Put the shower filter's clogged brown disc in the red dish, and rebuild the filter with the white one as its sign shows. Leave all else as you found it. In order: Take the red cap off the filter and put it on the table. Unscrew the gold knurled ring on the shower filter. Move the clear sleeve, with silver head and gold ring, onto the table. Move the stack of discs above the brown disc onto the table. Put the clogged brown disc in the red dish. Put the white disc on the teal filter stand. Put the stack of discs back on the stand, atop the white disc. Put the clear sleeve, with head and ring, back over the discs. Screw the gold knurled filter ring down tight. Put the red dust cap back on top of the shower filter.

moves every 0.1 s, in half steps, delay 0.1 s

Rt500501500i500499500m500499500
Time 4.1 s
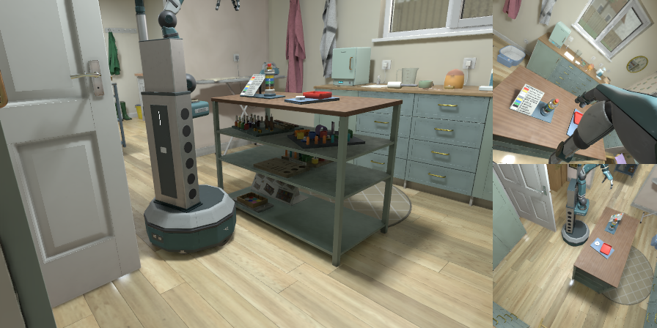C517 R476425751500600500594500534096t515488623i521606624m504606625e397442718

R506506503t500504501i500497501m500498500
R519516508t500515504i500491503m500494501
R536534516t500506501i500494501m500495500
R553552524500498500500t500504500i500495500m500494500
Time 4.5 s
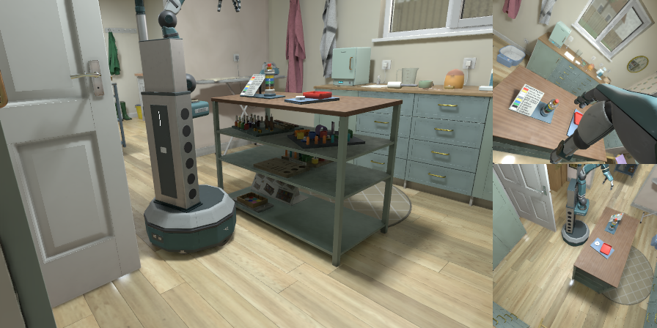C517 R478428752500600500594500535091t515495625i521600626m504603626e397442718

R564566529t500504500i500495500m500501500
R568578530500498500500t500512502i500494501m500497500
R566586530t500501500i500496500m500494500
R562590531500498498500t500503498i500492499m500489499
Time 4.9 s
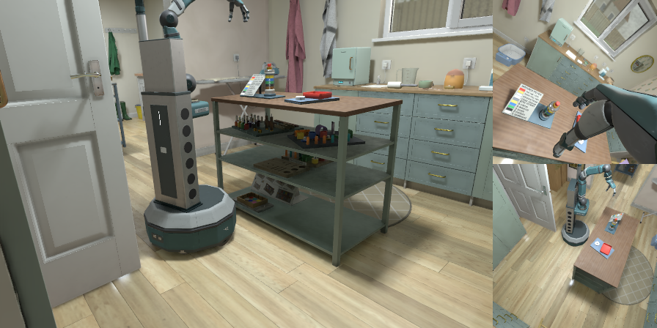C517 R491442758499600500593501536078t515504627i521593627m504600626e399442718

R554590528500496498500m500489500
R545586523t500505499i500491499m500488500
R532572518t500510500i500490500m500488500
R522552514t500512500i500495500m500490500
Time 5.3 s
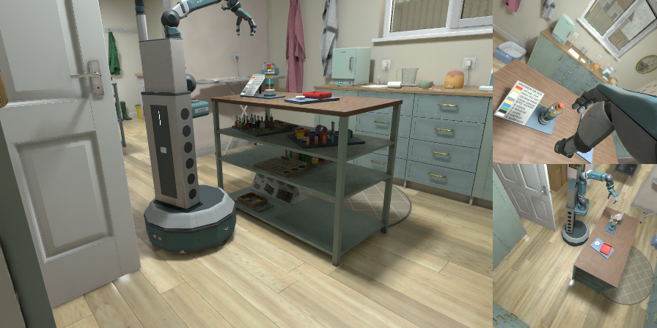C517 R502460764500600500593501538065t515505624i521584625m504586625e400441719

R511530507t500510500i500495500m500495500
R504512504t500503500i500496500
Rt501517497i500484497m500492498
Rt500507499i500495499m500497499
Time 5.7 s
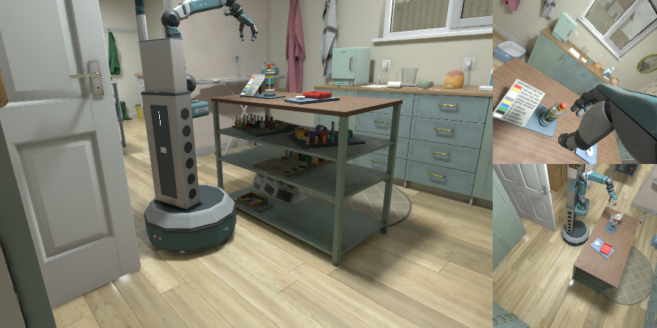C517 R504466765500600500593500538047t515515625i521577625m504578625e401441719

Rt500499500i500503500m500500501
R508504501m500503501
R521514506i500505501
R540528515
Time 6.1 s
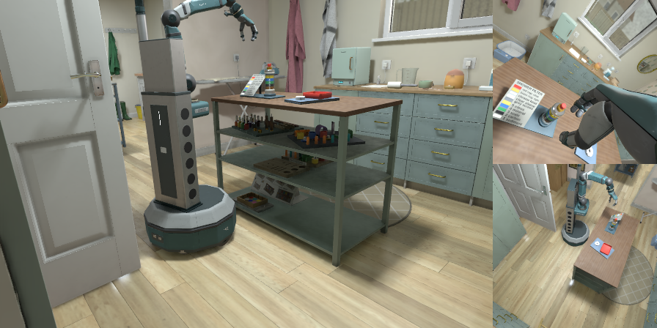C517 R506467766500600500593500538044t515517624i521577625m504577625e402441719

R559540521
R574550528
R580554529
R580556531
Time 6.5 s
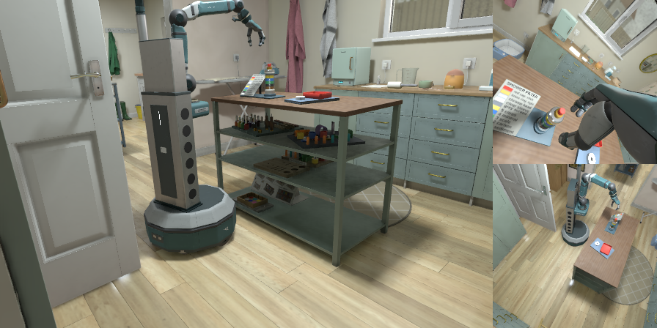C517 R520477771499600500593501538045t515517624i521577625m504577625e414440724

R578558529
R569560524
R557562520
R538558514
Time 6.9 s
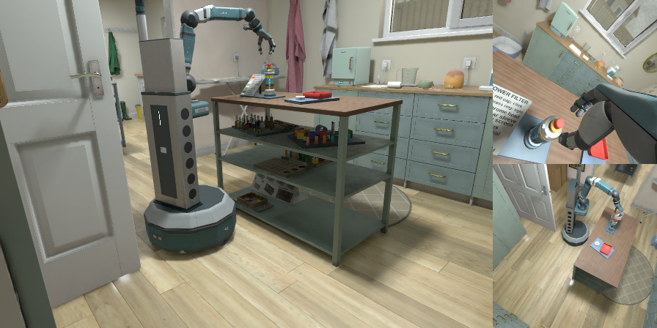C517 R533487776499600500593501537045t515517624i521577625m504577625e425441728

R519548508
R506528503
R502512500
hold
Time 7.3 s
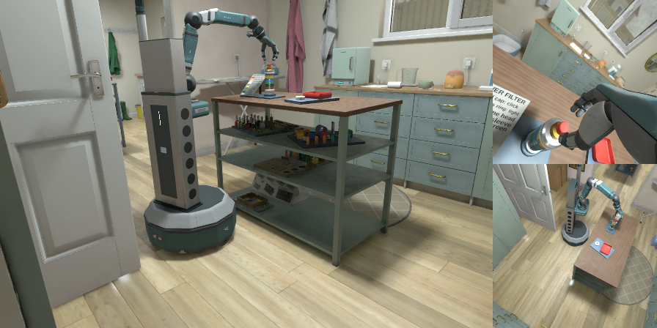C517 R537496777500600500593500537045t515517624i521577625m504577625e430442730

hold
R500502500
R498514498
R498530496500502500500t500506500i500495500m500495500
R497538494
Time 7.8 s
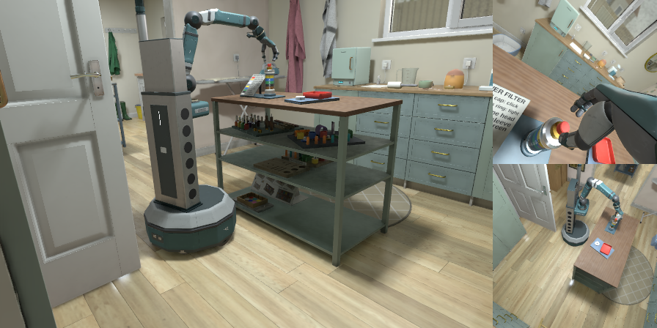C517 R537498777500600500593500537045t515517624i521577625m504577625e429442730

R499536494i500495500m500495500
R500522496t500505500m500499500
R500510498t501515497i500491498m500496499
Rt500505499i500497499m500498499
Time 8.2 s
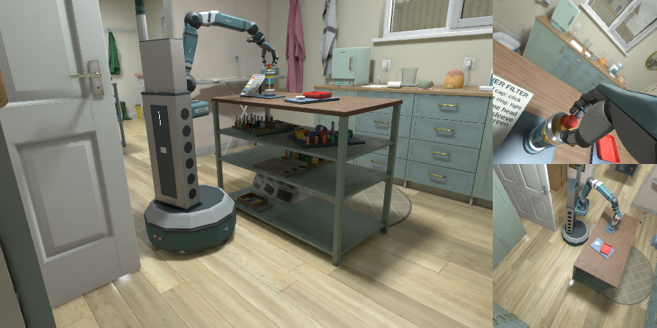C517 R537504776500600500593500537033t515524624i521571625m504572625e429442730

Rt500503500i500496500m500495500
Ri500502501m500500501
Rt501515496i500491498m500496499
Rt503532487i499480493m500490496
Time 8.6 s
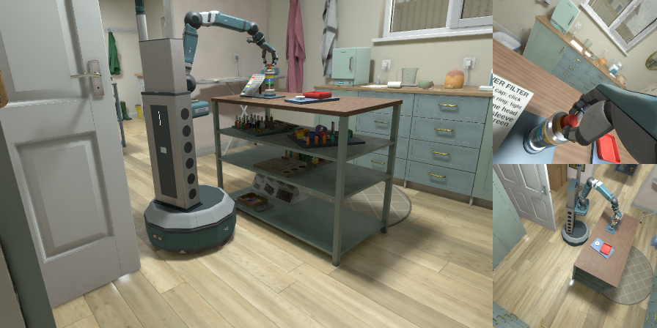C517 R537504776500600500593500537024t515529624i521567625m504568625e429442730

Rt505538481i499474490m500486495
hold
R502496500t506536482i499475490
R502492500
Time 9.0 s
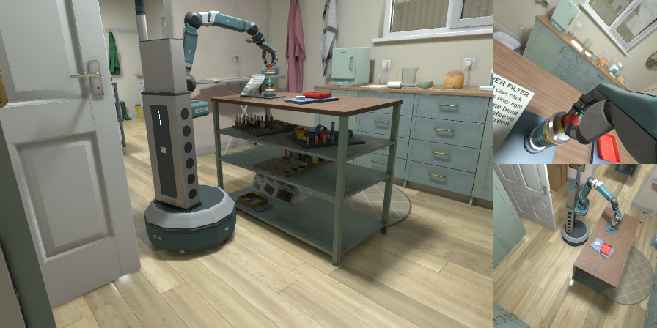C517 R536504776500600500593500537014t515534623i522563624m504562623e429442730

R502488502t506536481i496477490
R504484502i492483492m501491496
R504480502t505530485i492486494m501492497
R504480498t506528487i495486494
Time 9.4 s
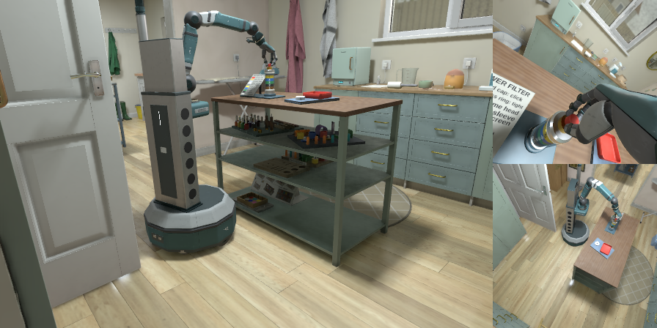C517 R536503777500600500593500537011t514535623i525560624m503563624e429442730

R504486500t505524489
R500486500t505517494i496487495m502492497
R498484500t504513495i498489496m502493497
R500482500t503514495
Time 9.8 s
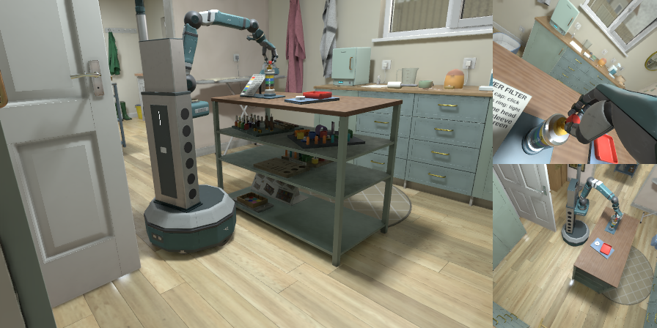C517 R537500776500600500593500537013t516535623i521563625m503565625e429442730

R500482500t502517494i499488496m501493497
Rt502521492i499486495m500492497
Rt502523490i499485494m500491496
Rt502523490
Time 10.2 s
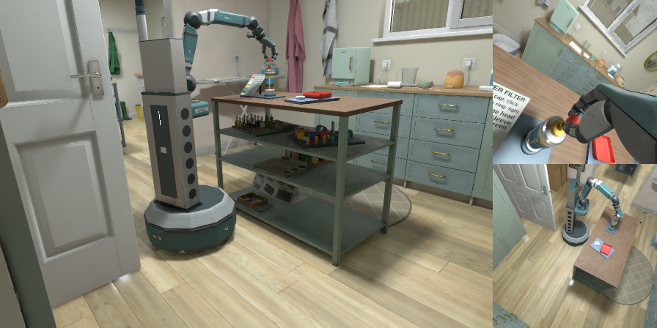C517 R537497776500600500593500537014t517535623i521563624m504565624e429442730

Ri499484494m501491496
R500500498
R498498484500504500500
R496498464500508500500
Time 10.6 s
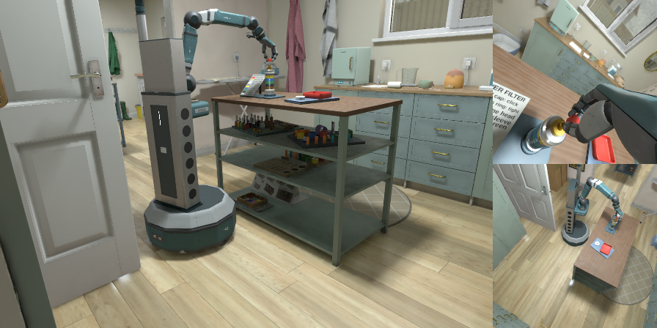C517 R537497776500600500593500536013t517535623i521562624m503564624e428442730

R491498439500512500500
R488500417500516500500t500523490
R487510407500518500500
R487528409500518500500t500524489i499484494m501490496
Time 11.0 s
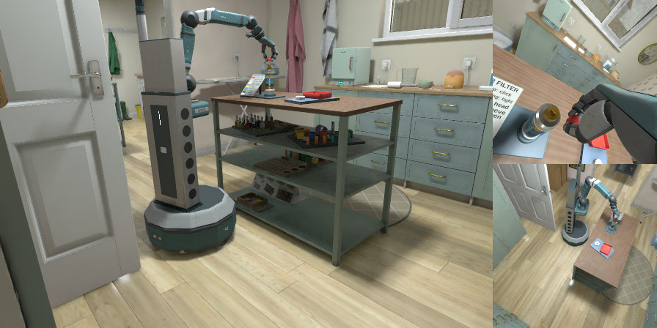C517 R535497763500600500596500527013t517535623i521562624m503564624e422441726

R491552423500516500500t502528486i499481492m501488495
R493572438500512500500t503532484i499479491m501487494
R497590454498508500500t502531485
R498602466498506500500t501524490i500484494m502489496
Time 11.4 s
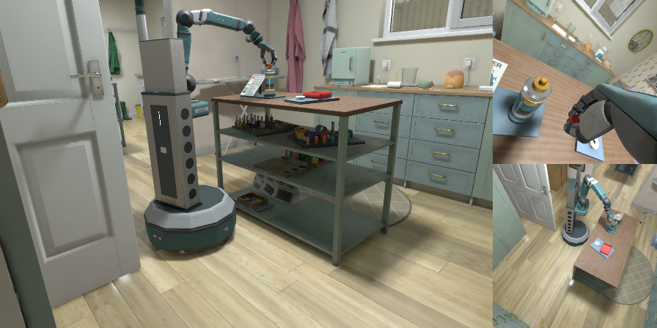C517 R533506750500600500598500518012t516536623i520562624m503565624e419441725

R497606472500506500500t501520491i501489496m501490497
R497608476500506500500t503514493i501488496m500499502
R497608476500506500500t499486505i501505503m499506505
R497606478i501505503
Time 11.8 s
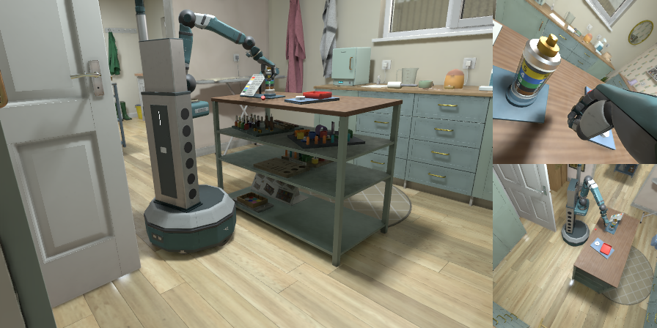C517 R532531743500600500599500513000t516547619i520556623m504555621e426441725

R498580486500502500500
R499538494m500502501
R500508498
R498500498500500500500
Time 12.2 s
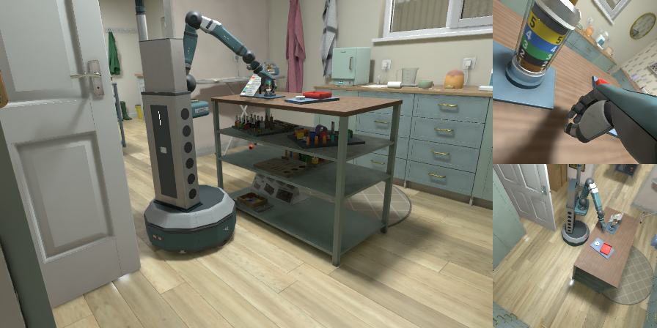C517 R532544741500600500599500511012t515534624i521561625m504560625e431442726

R500500498
R500500500
hold
hold
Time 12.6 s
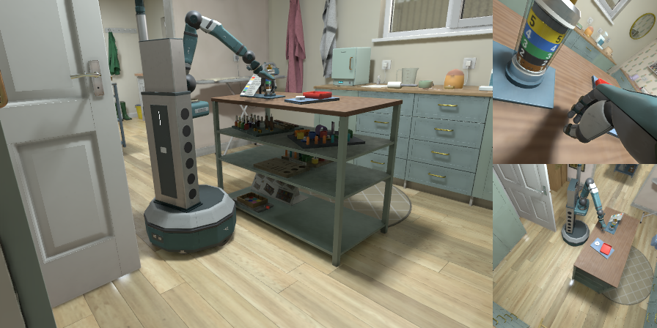C517 R532544741500600500599500511012t515533624i521561625m504560625e431442726

hold
hold
hold
hold
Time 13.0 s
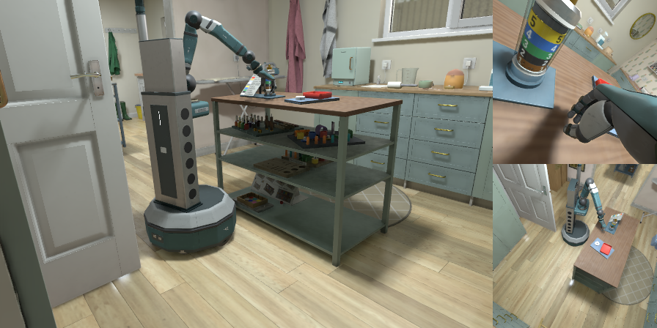C517 R532544741500600500599500511012t515533624i521561625m504560625e431442726

hold
R499484492500502500500
R498466484500504500500
R498442468500508500500
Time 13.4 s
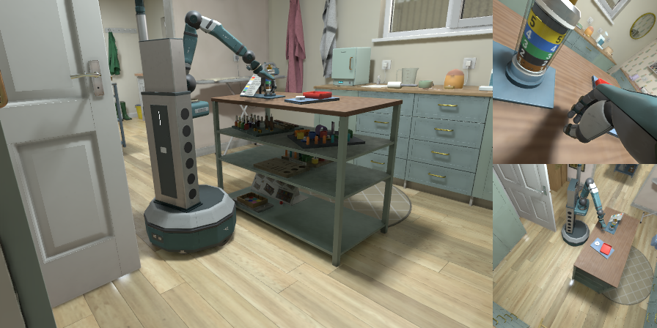C517 R532544740500600500599500511012t515533624i521561625m504560625e430442726

R496426452500510500500t500494500i500506500m500506500
R492424432500516500500t500483500i500516500m500516500
R488430417500520500500
R487442403500522500500
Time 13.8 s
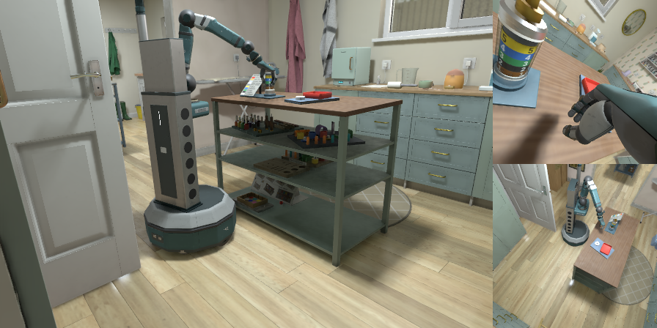C517 R531528729500600500600500501031t515524624i521570626m504570625e419441724

R484452395498524500500m500504500
R481456393500526500500
R479458392500526500500
R473462390498526500500
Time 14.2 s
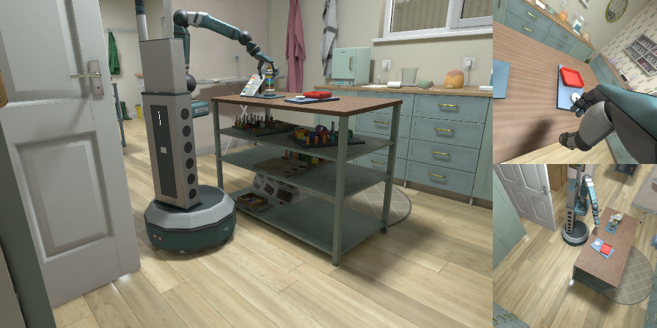C517 R528519712500600500599500486045t515517624i521576626m504577625e415440723

R467466389498526500500
R457472392500528500500
R447478395500528500500
R440482398498528502500
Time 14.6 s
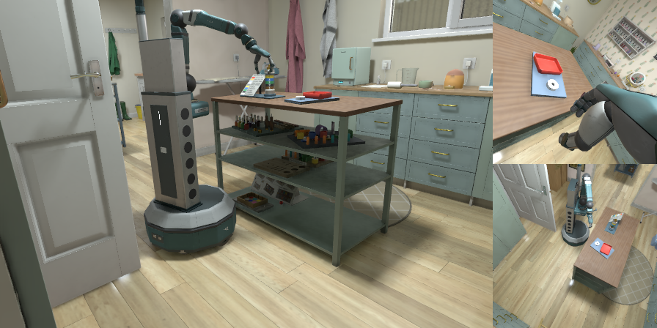C517 R522512691501600500594500467045t515516624i521577626m504577625e411440724

R434488401498528502500
R434490405498528500500
R437492413498526500500
R449494429498520500500
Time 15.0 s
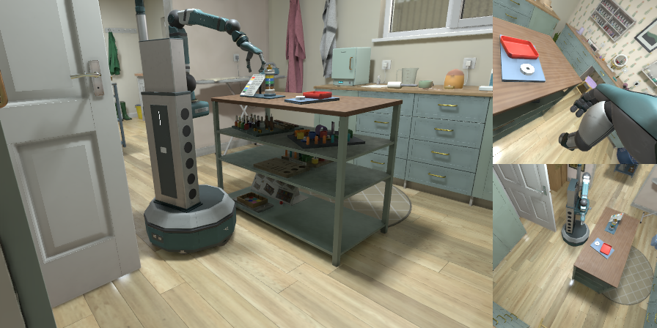C517 R508508670501600500585500447045t515516624i521577626m504577625e407441727

R464496450500514502500
R481500472500508502500
R490500487
hold
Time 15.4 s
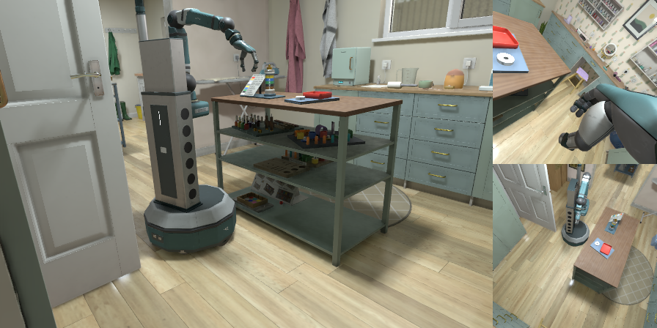C517 R502508661500600501580500440045t515516624i521577626m504577625e407441728

R498500498
hold
hold
R509494509500496500500
R523486523500492500500
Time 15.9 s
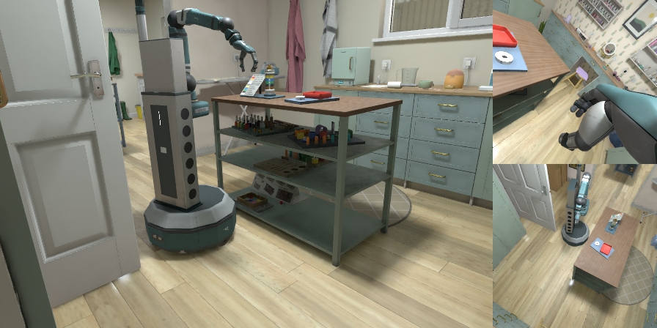C517 R502507661500600500580500440045t515516624i521577626m504577625e407441728

R537476542500486500500
R549466557500480500500
R557460570500478500500
R558458578500476498500
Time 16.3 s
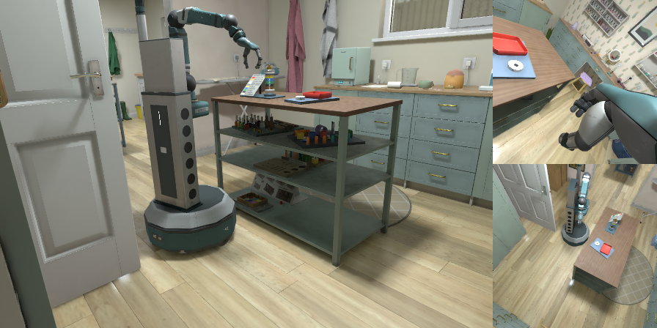C517 R508503668499600500585500447045t515516624i521577626m504577625e407441727

R554458586500476498500
R549456591500476500500
R543456596502476500500
R536456597502476500500
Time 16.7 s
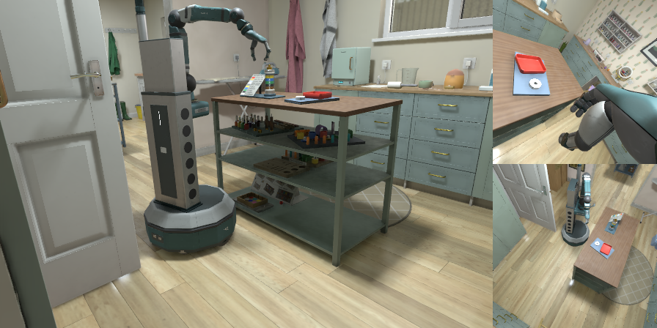C517 R519494684500600499593500463045t515516624i521577626m504577625e409440725

R527458595500476500500
R522460588500478500500
R516470571502484500500
R510480551502490500500
